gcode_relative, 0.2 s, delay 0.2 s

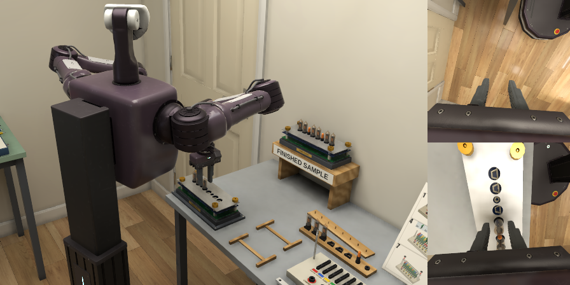R 392 0 906, 0 0 -100, -96 27 0, 34. L 428 393 963, 0 0 -100, -100 -1 0, 36. Base. Camera -716 -944 1741, 70 57 -42, 63 -77 1

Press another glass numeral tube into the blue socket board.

T1 G91 G1 X6.8 Y-41.4 Z7.3
T2 G91 G1 X0.0 Y-0.4 Z0.2
